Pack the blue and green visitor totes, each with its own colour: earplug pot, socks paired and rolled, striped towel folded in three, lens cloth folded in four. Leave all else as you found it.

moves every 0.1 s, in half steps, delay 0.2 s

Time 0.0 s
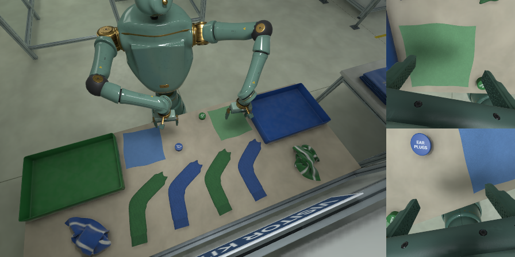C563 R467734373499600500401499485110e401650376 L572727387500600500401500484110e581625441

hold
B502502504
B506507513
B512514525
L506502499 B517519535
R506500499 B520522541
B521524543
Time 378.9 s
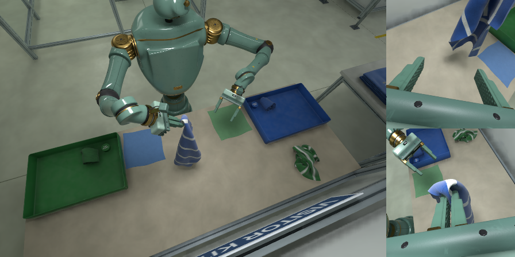C563 R493649330575565515520500402005e412657362 L542691365456559432416499554085e606665463

R500498500500520500500 L478490486492504507500
R500500500500520500500 L478490486492504507500
R500500500500518500500 L481490485494504505500
R499498502500518500500 L478488486492504504496
R499498502500518500500 L478488486491504505500
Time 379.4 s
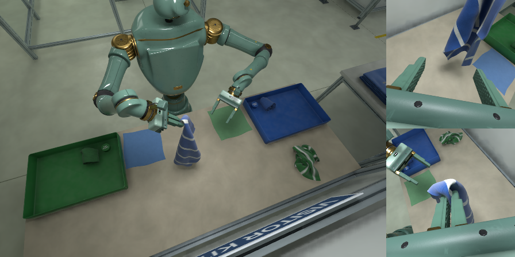C563 R493649330577564502503500400005e408659363 L536689361451551430418499557081e604667459

R499498502500520500500 L478490486492504507500
R499498502500520500500 L480490487494504505500
R499498502500518500500 L480490487492502504496
R499498502500518500500 L478490486491502505500
R499500502500518500500 L478490486492504507500
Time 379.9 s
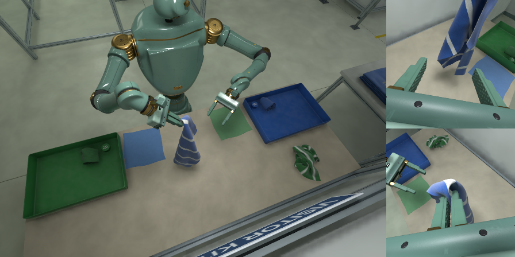C563 R493649330576564489486500401005e404660363 L531686357446544428420499560073e602670455

R500498500500518500500 L480490487494504505500
R500498500500518500500 L481490488494504505497
R497498500500516500500 L485492491492502504500
R497500500500512500500 L486492492495502504500
R499500502500508500500 L489494494496502502500
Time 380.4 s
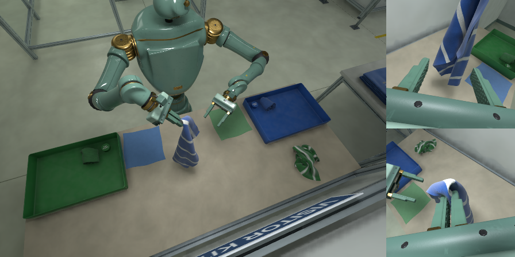C563 R493649330573564478471500404005e402660364 L525684353442537427422500562070e600672451

R499498502500506500500 L494496495
hold
L499498502
hold
hold
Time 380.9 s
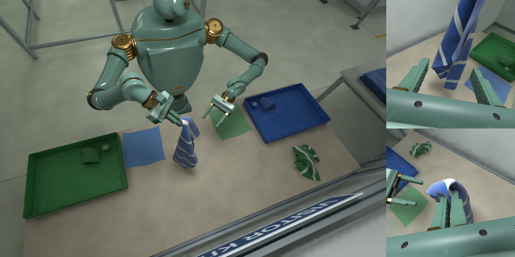C563 R493649330572564474466500406005e401659364 L523683352441535427422500563070e599674450

hold
hold
hold
hold
hold
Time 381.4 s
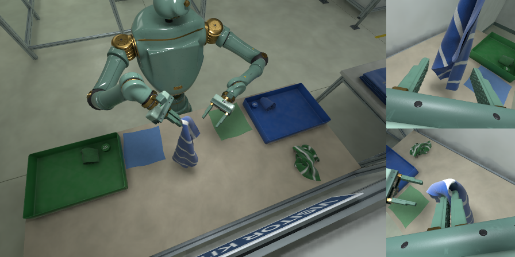C563 R493649330572564474466500406005e401659364 L523683352441535427422500563070e599674450

hold
hold
hold
hold
hold
hold
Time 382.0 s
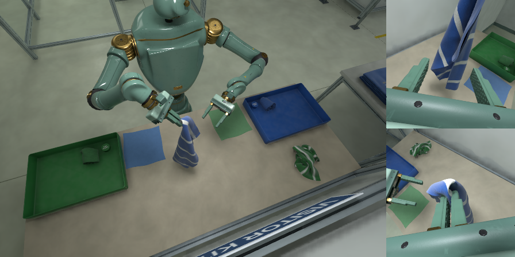C563 R493649330572564474466500406005e401659364 L523683352441535427422500563070e599674450

L494502498500500500496
L485504493500500500485
L476508489
L469512484500500500490
L466514482
L469514481
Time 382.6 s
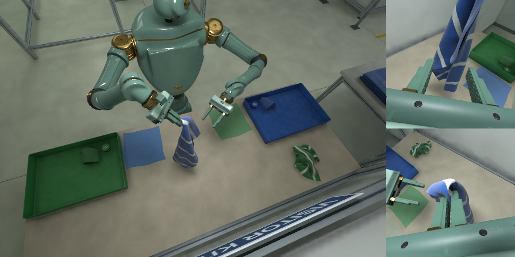C563 R493649330572564474466500406005e401659364 L521684350441535427422500563055e597675447

L473512482
L476510482
L481508483
L482508484
L485508483
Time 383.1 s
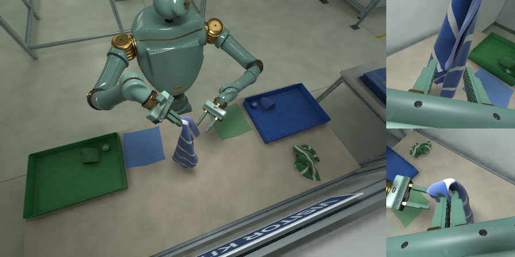C563 R493649330572564474466500406005e401659364 L513687345441534427422500563045e592679440

L485508483
L490506487
L490504493
L495500496
hold
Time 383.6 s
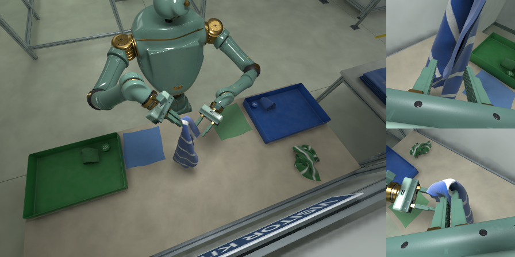C563 R493649330572564474466500406005e401659364 L509690341441534427422500563045e588681436

hold
hold
hold
L500500497
L498502493500500500493
L495502494
